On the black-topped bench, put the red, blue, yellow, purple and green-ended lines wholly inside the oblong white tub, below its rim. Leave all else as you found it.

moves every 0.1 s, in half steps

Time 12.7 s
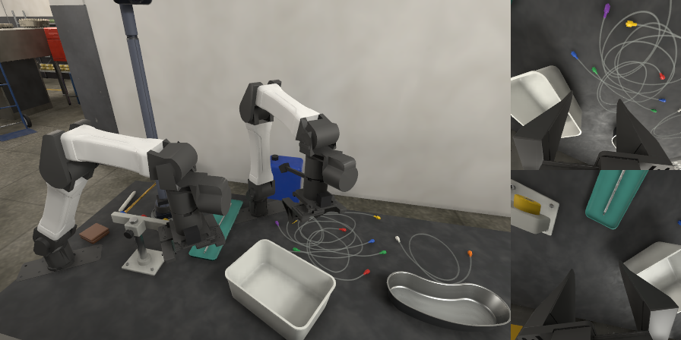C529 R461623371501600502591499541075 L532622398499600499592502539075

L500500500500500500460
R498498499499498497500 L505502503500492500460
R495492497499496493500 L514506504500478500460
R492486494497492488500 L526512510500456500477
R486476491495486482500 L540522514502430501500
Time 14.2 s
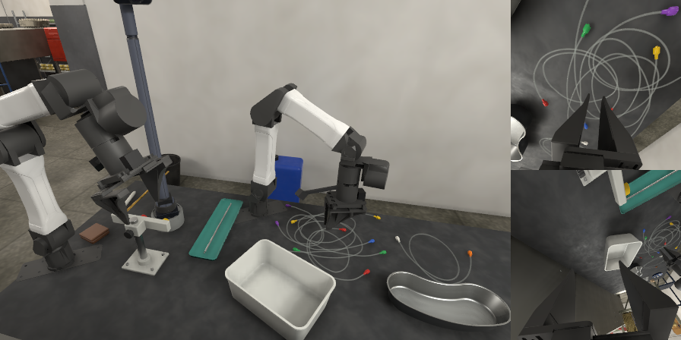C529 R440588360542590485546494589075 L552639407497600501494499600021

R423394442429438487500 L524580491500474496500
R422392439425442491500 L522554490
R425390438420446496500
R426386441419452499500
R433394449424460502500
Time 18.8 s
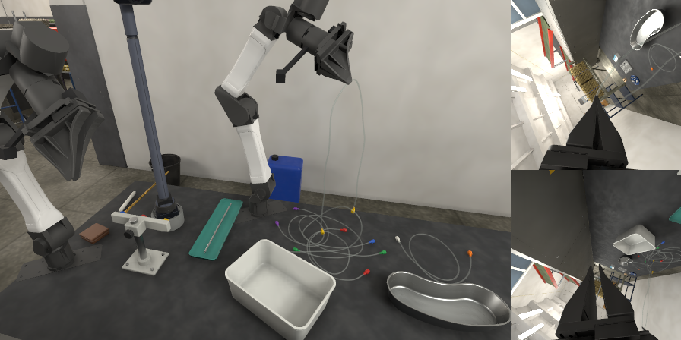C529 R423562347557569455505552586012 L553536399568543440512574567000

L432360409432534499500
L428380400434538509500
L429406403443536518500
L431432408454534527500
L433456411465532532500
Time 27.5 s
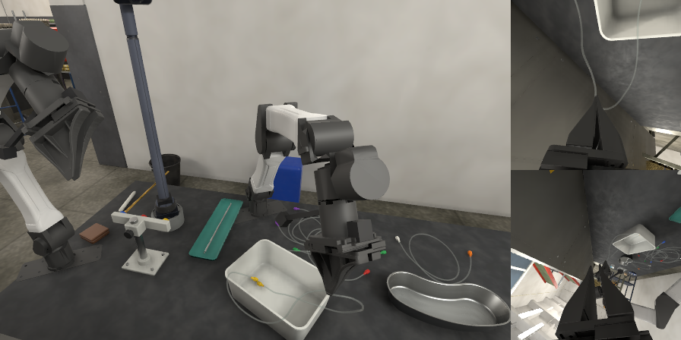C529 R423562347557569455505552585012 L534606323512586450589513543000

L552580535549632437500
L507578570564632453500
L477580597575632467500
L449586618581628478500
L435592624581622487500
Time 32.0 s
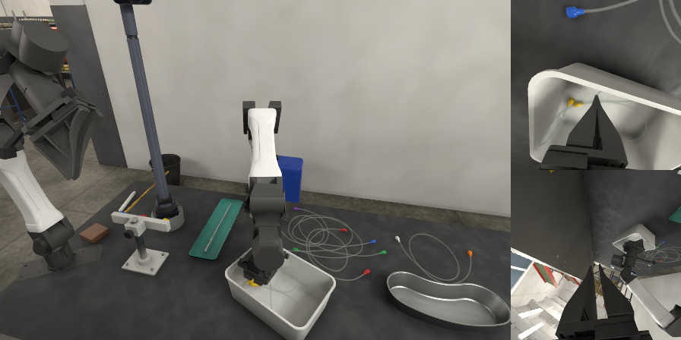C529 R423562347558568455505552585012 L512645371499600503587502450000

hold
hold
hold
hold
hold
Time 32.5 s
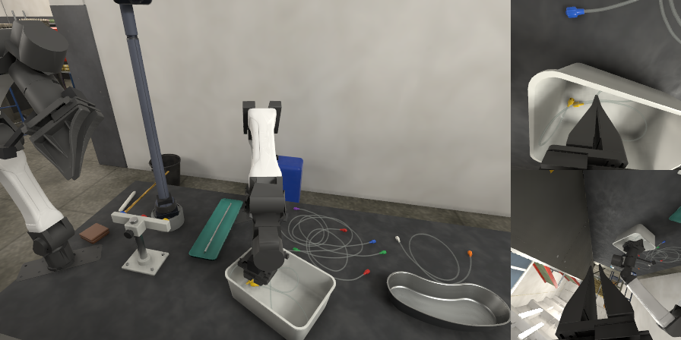C529 R423562347558568455505552585012 L512645371499600503587502450000

hold
L508494493494502499500
L518498486494506499500
L530502479494512499500
L540508470494516499500
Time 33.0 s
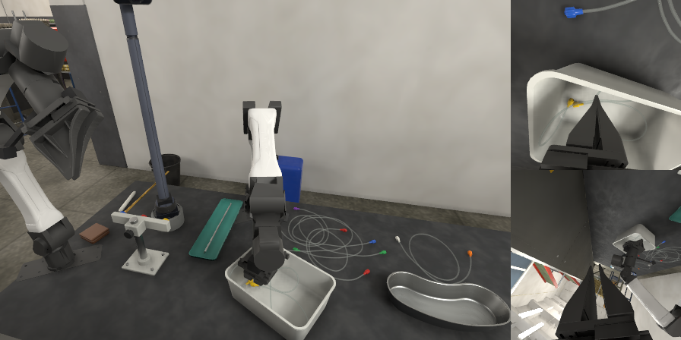C529 R423562347558568455505552585012 L513645371499600503586502449000

L552514465494518499500
L553520457494520499500
L551522449494522499500
L546520444494522499500
L543516441494522499500
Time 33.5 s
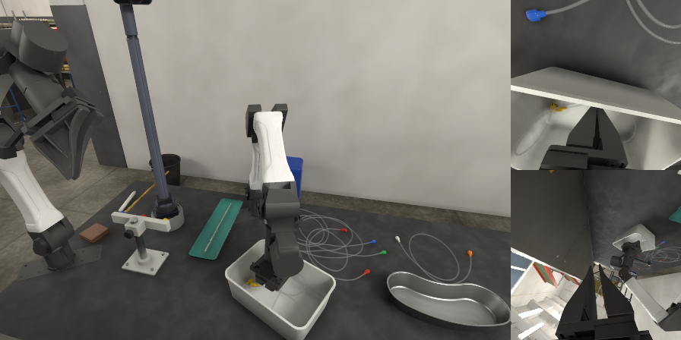C529 R423562347558568455505552585012 L520647367499600503582502443000

L541510440494520499500
L537508444495518497500
L532508451496516498500
L524508463498514499500
L519508474
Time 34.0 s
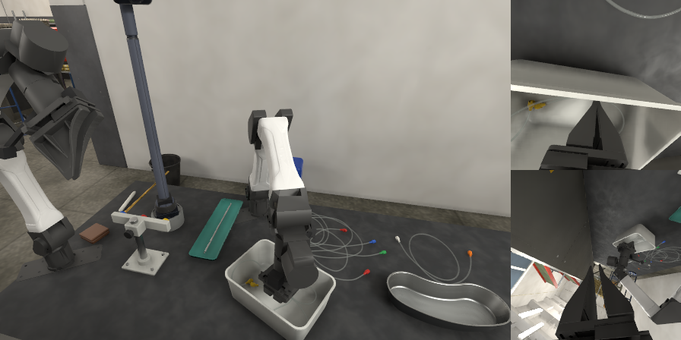C529 R423562347558568455505552585012 L526647359500600499577500436000

L515508483
L511508490503506499500
hold
hold
hold
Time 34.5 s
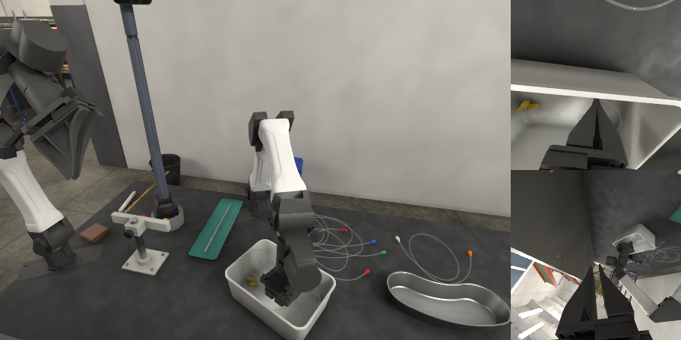C529 R423562347558568455505552585012 L527648357500600499575500434000

hold
hold
hold
hold
hold
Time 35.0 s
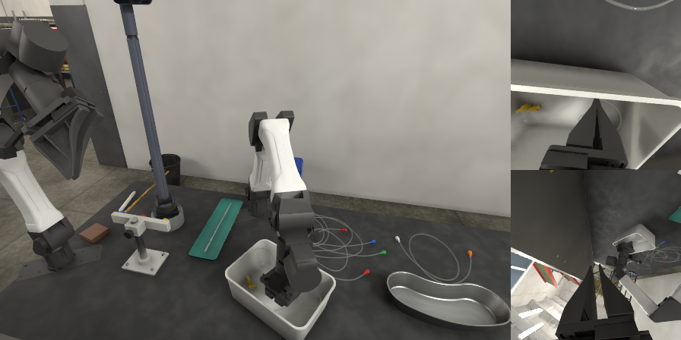C529 R423562347558568455505552585012 L527648357500600499575500434000

hold
hold
hold
hold
hold
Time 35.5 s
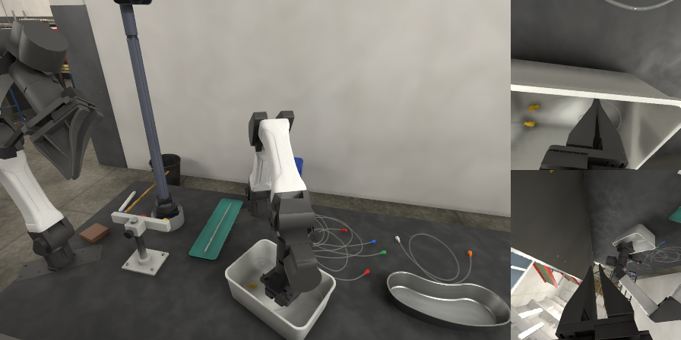C529 R423562347558568455505552585012 L527648357500600499575499434000

hold
hold
hold
hold
hold
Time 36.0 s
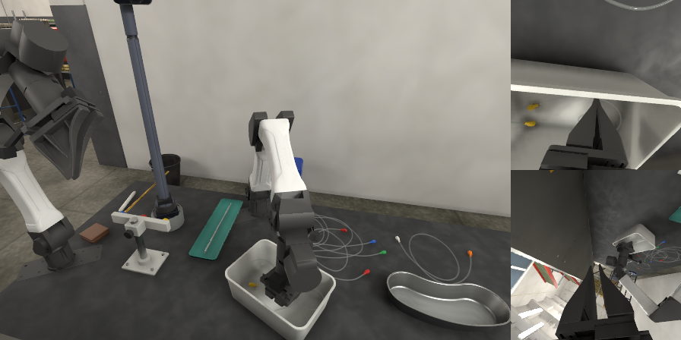C529 R423562347558568455505552585012 L527648357500600499575499434000

L506506496503502499518
hold
hold
hold
hold
hold
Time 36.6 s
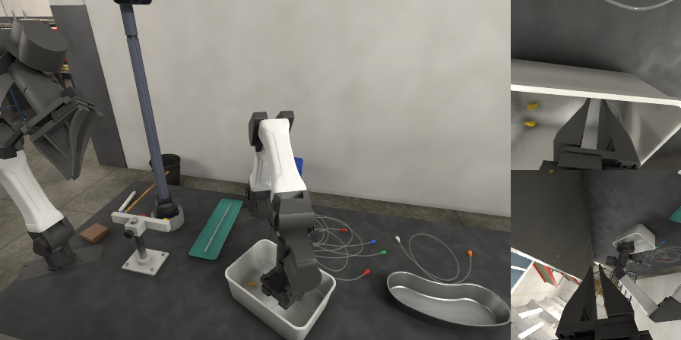C529 R423562347558568455505552585012 L527648357500600499575499434018

L503484499
L496460500
L487420505
L476382509
L470350517498498499500
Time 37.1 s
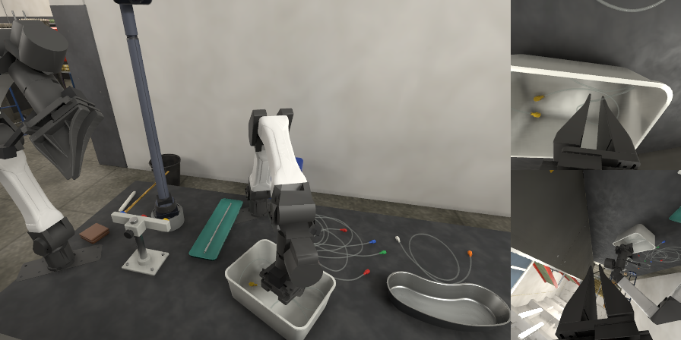C529 R423562347558568455505552585012 L525641356500600500574500433018

L471334533496492498513
L503354570498470499500
L542398608503448499500
L577454642508426502500
L604498659510412502500
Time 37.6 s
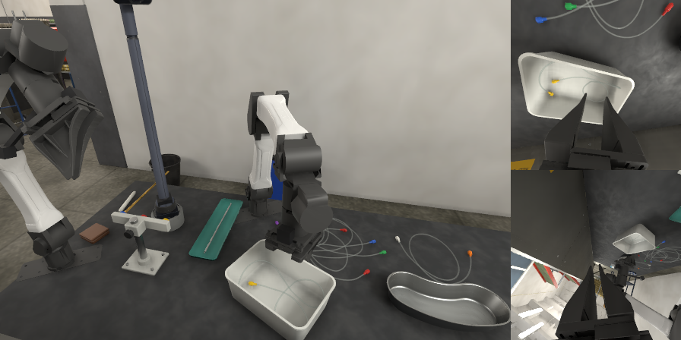C529 R423562347558568455505552585012 L528622364501600495583496445031

L611524664511408505500
L609532650505410503500
L609530631498412499500
L613532617494414495500
L606540603492420494500
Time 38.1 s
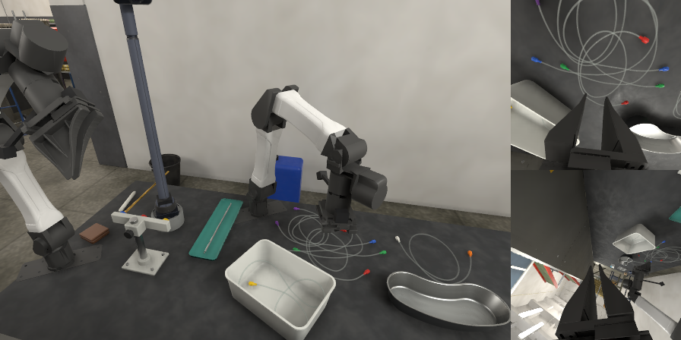C529 R423562347558568455505552585012 L551629397497600504600503505031

L594550591493430492500
L571566564493446492500
L550582539494464495500
L532590513494480495500
L521592497
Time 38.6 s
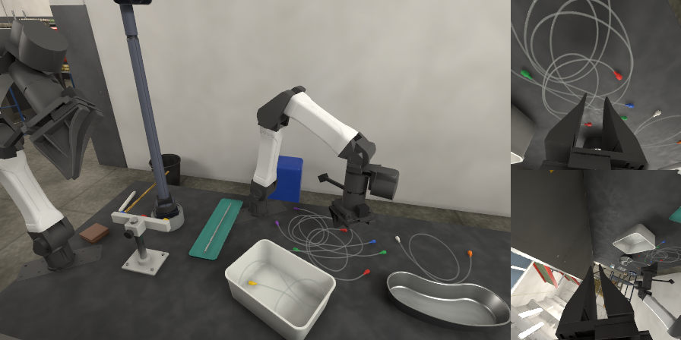C529 R423562347558568455505552585012 L562639409499600502595501532031

L515574492
hold
hold
L509518491
L503518495498494499500
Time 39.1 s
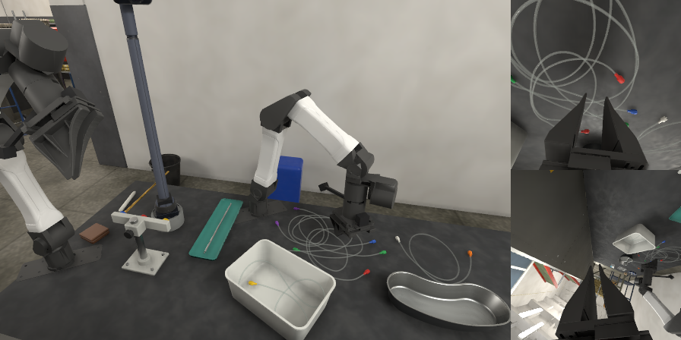C529 R423562347558568455505552585012 L563645408500600500595500531031

L499528502499488502500
L494538508499482502500
L491548514498478504500
L491554515498478504500
L495556511
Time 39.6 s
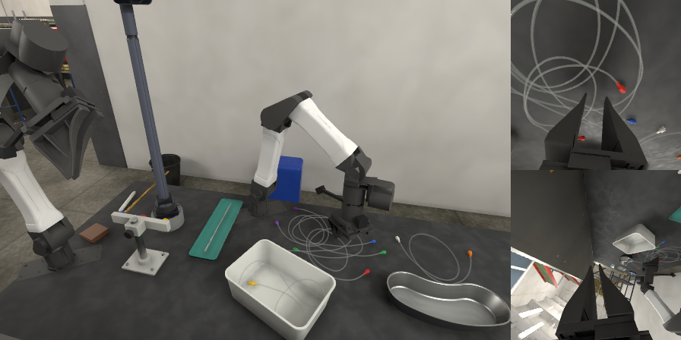C529 R423562347558568455505552585012 L562649410501600500592499539031

L498554504
L501544498
hold
L502538496496494500469
hold
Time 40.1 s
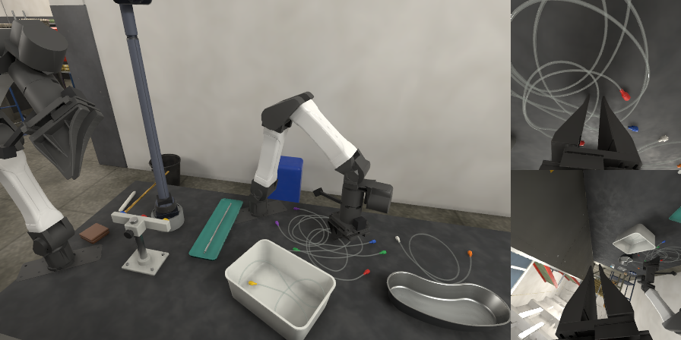C529 R423562347558568455505552585012 L561651410499600499591501542011

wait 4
L508526502501498498500
L508510502
L506480501
L506442501503498499500
L506392501503500499500
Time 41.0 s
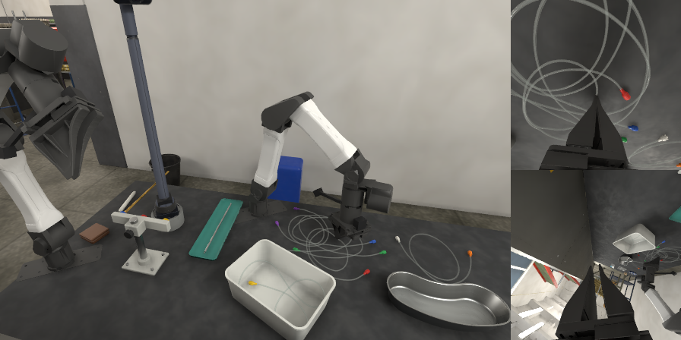C529 R423562347558568455505552585012 L561651410499600499591501542000

L507340499502502496500
L504304502497506492500
L491286509495510487500
L484282519490514473500
L479286526483518457500
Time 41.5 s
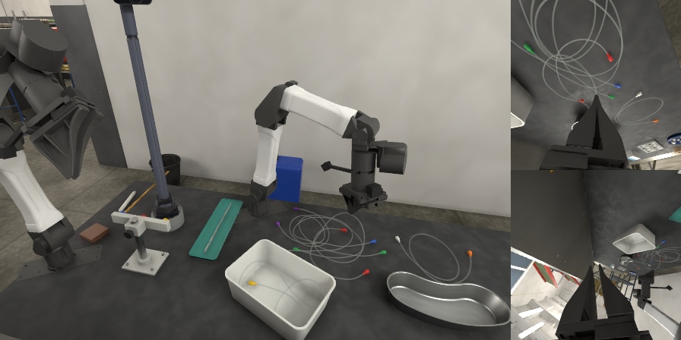C529 R423562347558568455505552585012 L566621406509599493591495541000

L477284527478522443500
L479280521474526433500
L487280509474528428500
L491286500474526428500
L489294486475526431500
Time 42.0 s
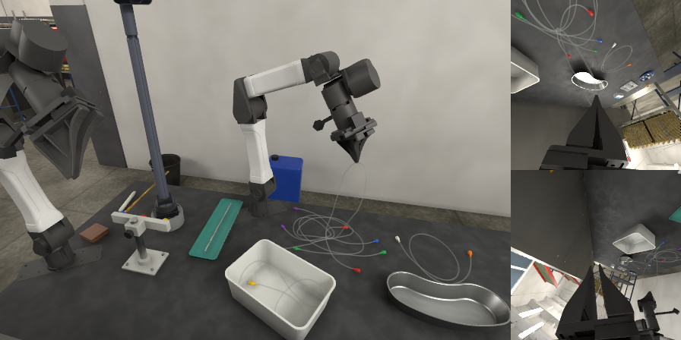C529 R423562347558568455505552585012 L565582407545585471588465533000

L483296470472526436500
L473294454467526438500
L465294442461528442500
L460312424453528449500
L460340406451530457500
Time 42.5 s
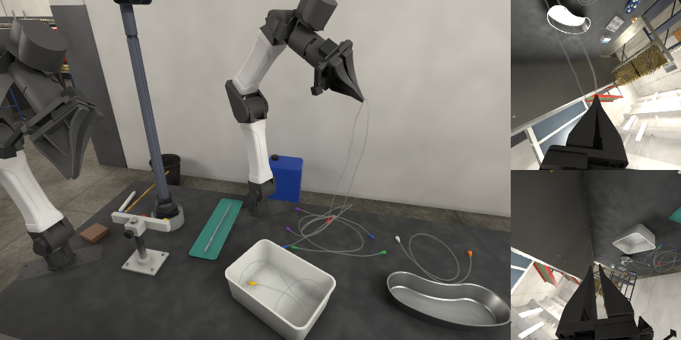C529 R423562347558568455505552585012 L559542397565550442574440532000

L455376384452532471500
L453398365449534481500
L449424355453534491500
L448446352458532500500
L447466354465530504500
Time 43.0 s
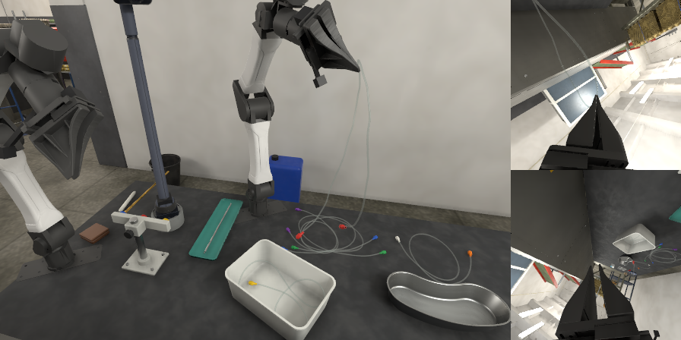C529 R423562347558568455505552585012 L548525376552526418574439528000

L451484360472528507500
L457494370479524508500
L461492385480520504500
L464488402483516503500
L468486419484514501500
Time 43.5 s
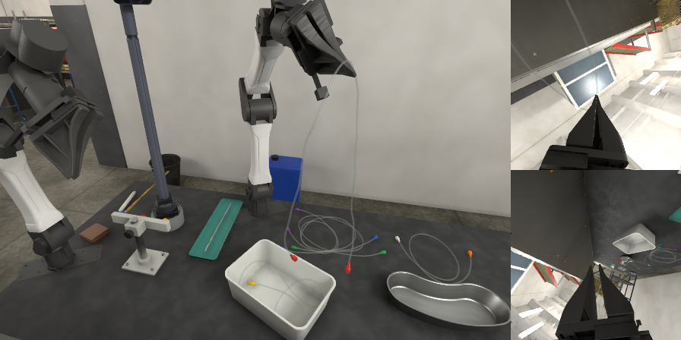C529 R423562347558568455505552585012 L540525355537518409580443521000

L477486436486510502500
L484488453
L491490467490504502500
hold
hold
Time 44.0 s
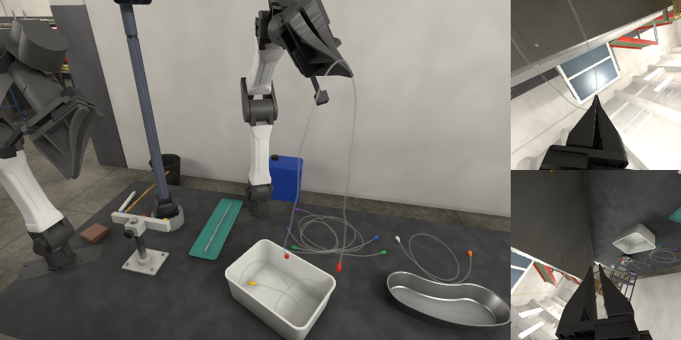C529 R423562347558568455505552585012 L537523349533514407580444520000

hold
hold
hold
hold
hold
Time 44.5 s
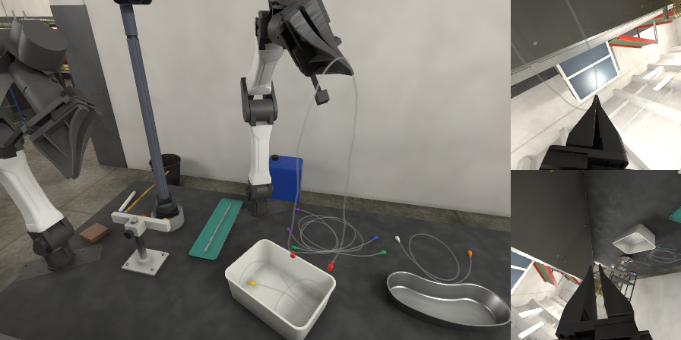C529 R423562347558568455505552585012 L537523349533513407580444520000

hold
hold
hold
hold
hold
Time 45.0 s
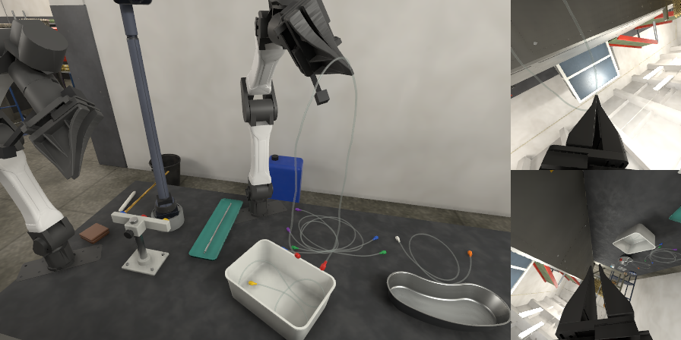C529 R423562347558568455505552585012 L537523349533513407580444520000

hold
hold
hold
hold
hold
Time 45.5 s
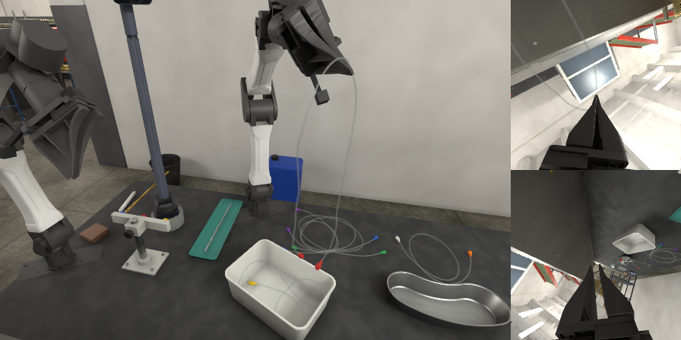C529 R423562347558568455505552585012 L537523349533513407580444520000

hold
hold
hold
hold
hold
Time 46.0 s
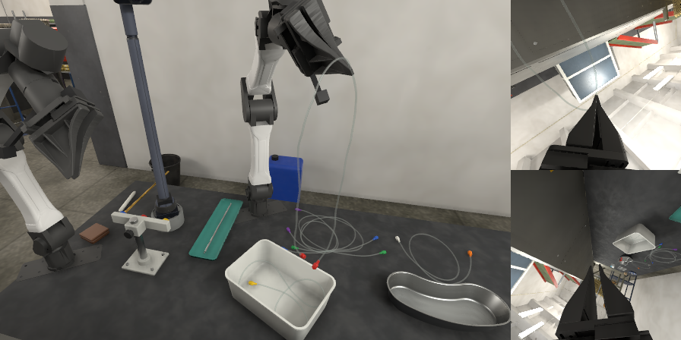C529 R423562347558568455505552585012 L537523349533513407580444520000

hold
hold
hold
hold
hold
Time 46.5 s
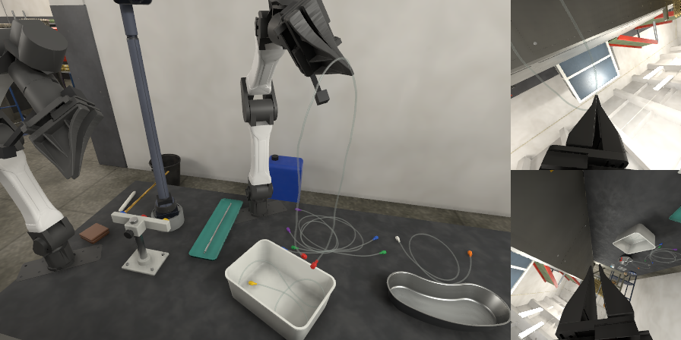C529 R423562347558568455505552585012 L537523349533513407580444520000

hold
hold
hold
hold
L500534500514500502500
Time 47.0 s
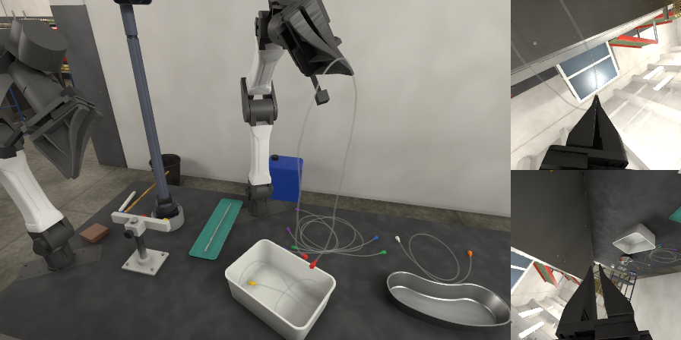C529 R423562347558568455505552585012 L537523349533513407580444520000

L500570513534500503500
L497618534560500508500
L492664554583502512500
L485692566595502518500
L473706571597504528500
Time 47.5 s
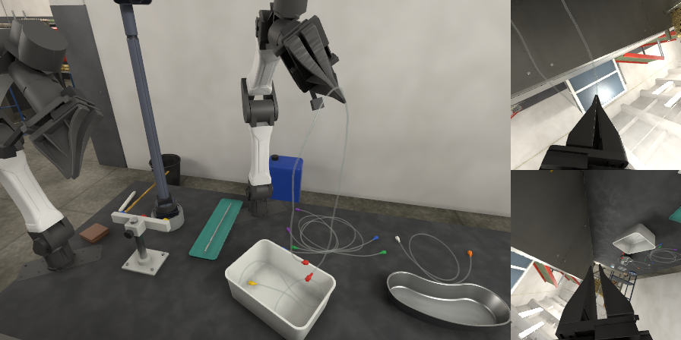C529 R423562347558568455505552585012 L536536352532536412583444507000

L446700559583500544500
L415692540569492561500
L389676514554482574500
L369656492541470583500
L370632466531454585500
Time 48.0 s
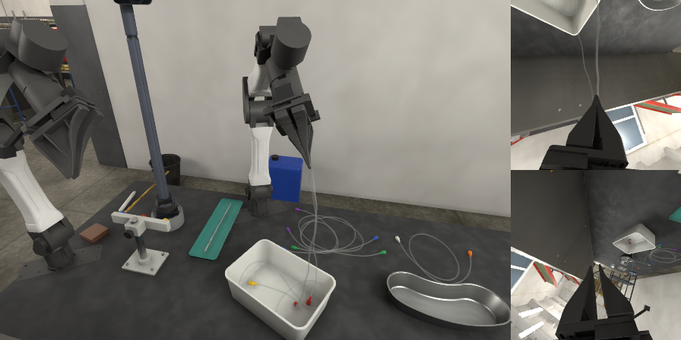C529 R423562347558568455505552585012 L526564358520571433594466491000

L378620440527442583500
L390608415522432581500
L404596398519422577500
L423578387510416573500
L442558382504408568500
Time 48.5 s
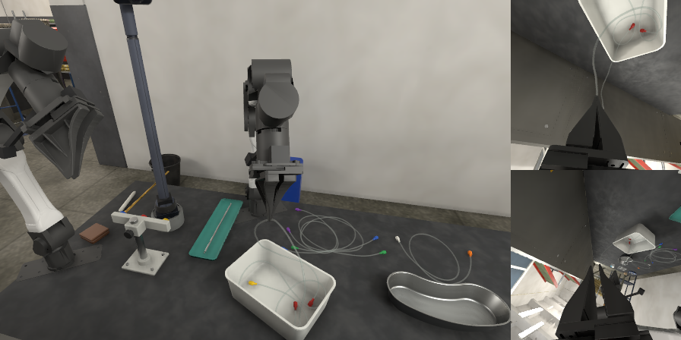C529 R423561347558568455505552585012 L507587346503587451597510524000

L464546402502402563500
L484546431507398556500
L504556464517394552500
L523572489528392548500
L536586508535394543500
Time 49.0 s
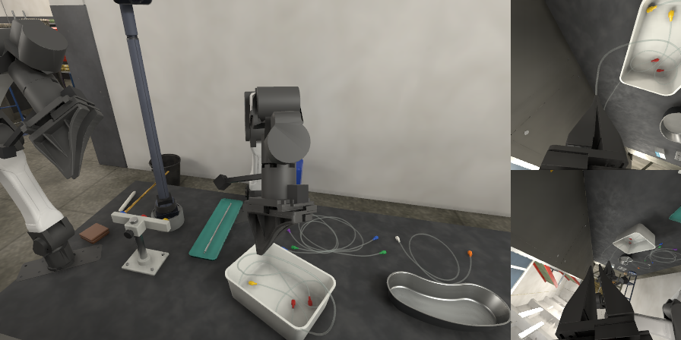C529 R423561347558568455505552585012 L505594336502590457564532570000

L541596521539400538500
L539600529540412532500
L538598536539422525500
L535590543537434520500
L531584552535446514500
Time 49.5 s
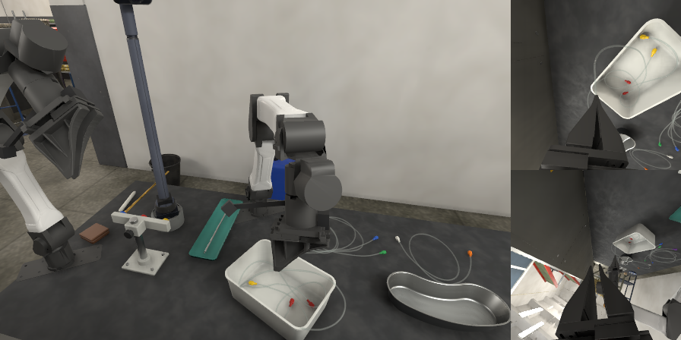C529 R423561347558568455505552585012 L512608340503597476521523595000

L526580572537458511500
L518574593537472506500
L511564609529484505500
L502548618517494501500
L492532611502506496500
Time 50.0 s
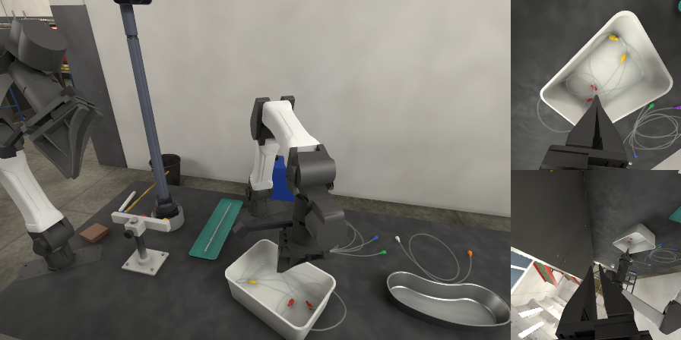C529 R423561347558568455505552585012 L515627358498600504501496600000

L485526593491516496500
L472532560486530493500
L460542530486542496500
L453548500486554496500
L450548479486566496500
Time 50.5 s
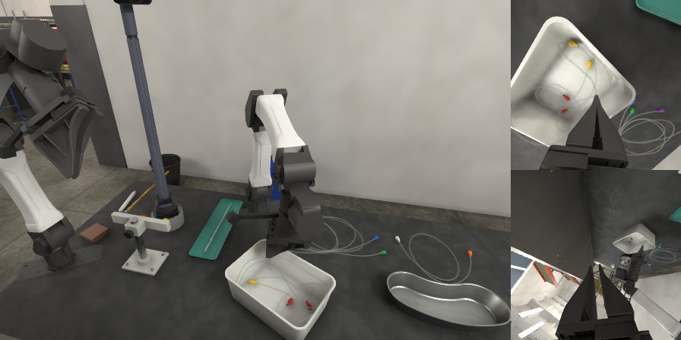C529 R423561347558568455505552585012 L509633373498600506511495599000

L471544467486576496500
L495548460490586498500
L525558456496598498500
L545558451496608498500
L558544441492608498500
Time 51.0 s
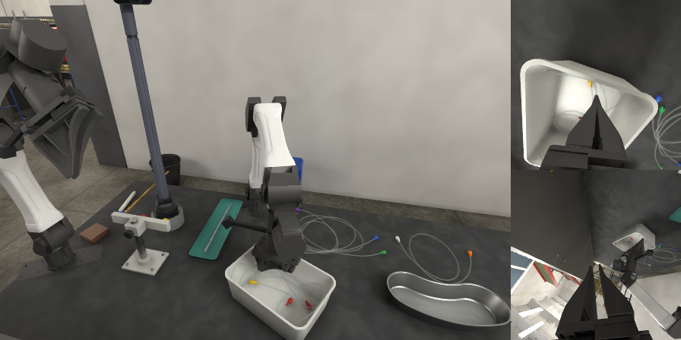C529 R423561347558568455505552585012 L505640370498600504551497586000

L564532444489602499500
L561524454490584498500
L552520465493566497500
L538516476495548497500
L525512481
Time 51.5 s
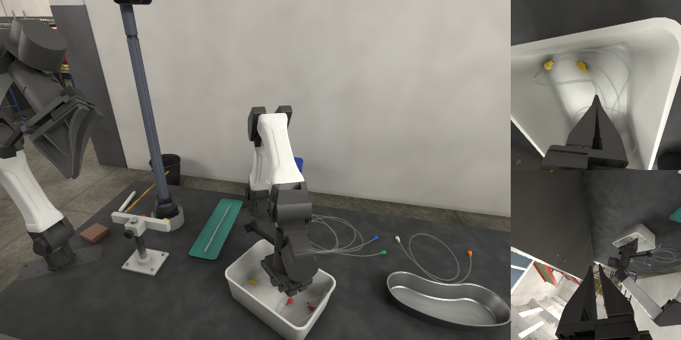C529 R423561347558568455505552585012 L512645363499600501585500552000

hold
hold
hold
L529488480497480496500
L547464476499452497500
